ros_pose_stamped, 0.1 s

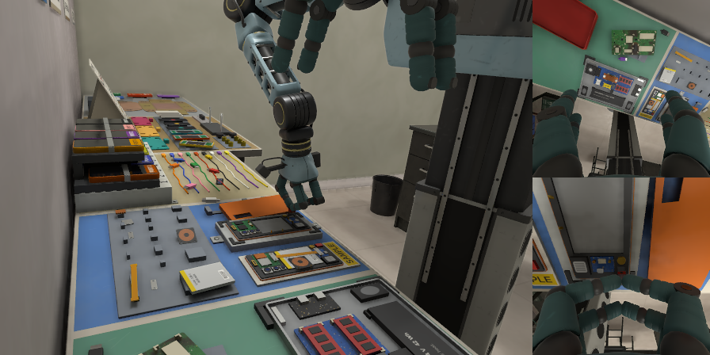R 129 -270 30, -16 6 -99, -32 -95 0, 0, tips 19 -7 109, 19 8 110, -19 6 108, -19 -6 108. L 449 22 350, 0 0 -100, 0 -100 0, 112, tips 19 66 131, 19 -66 131, -19 -66 131, -19 66 131. Base. Camera 726 201 356, -68 -66 -32, -71 70 7
right_pose: {position: {x: 0.1288, y: -0.2702, z: 0.0297}, orientation: {x: -0.983, y: 0.163, z: 0.085, w: 0.014}}
right_gripper: {position: 0.0000}
right_thumb: {thumb_x: 0.0186, thumb_y: -0.0072, thumb_z: 0.1095}
right_index: {index_x: 0.0186, index_y: 0.0085, index_z: 0.1099}
right_middle: {middle_x: -0.0186, middle_y: 0.0061, middle_z: 0.1079}
right_ring: {ring_x: -0.0186, ring_y: -0.0055, ring_z: 0.1082}
left_pose: {position: {x: 0.4487, y: 0.0221, z: 0.3500}, orientation: {x: -1.000, y: 0.000, z: 0.000, w: 0.001}}
left_gripper: {position: 0.1117}
left_thumb: {thumb_x: 0.0186, thumb_y: 0.0661, thumb_z: 0.1310}
left_index: {index_x: 0.0186, index_y: -0.0661, index_z: 0.1310}
left_middle: {middle_x: -0.0186, middle_y: -0.0661, middle_z: 0.1310}
left_ring: {ring_x: -0.0186, ring_y: 0.0662, ring_z: 0.1310}
base: {forward: 0.0000, left: 0.0000, turn_left: 0.000}

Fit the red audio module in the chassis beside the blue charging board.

right_pose: {position: {x: 0.1289, y: -0.2702, z: 0.0259}, orientation: {x: -0.983, y: 0.163, z: 0.085, w: 0.015}}
right_thumb: {thumb_x: 0.0186, thumb_y: -0.0034, thumb_z: 0.1066}
right_index: {index_x: 0.0186, index_y: 0.0013, index_z: 0.1047}
right_middle: {middle_x: -0.0186, middle_y: 0.0016, middle_z: 0.1050}
right_ring: {ring_x: -0.0186, ring_y: -0.0008, ring_z: 0.1051}
left_pose: {position: {x: 0.4488, y: 0.0221, z: 0.3500}, orientation: {x: -1.000, y: 0.000, z: 0.000, w: 0.001}}
base: {forward: -0.0003, left: -0.0001, turn_left: 0.000}
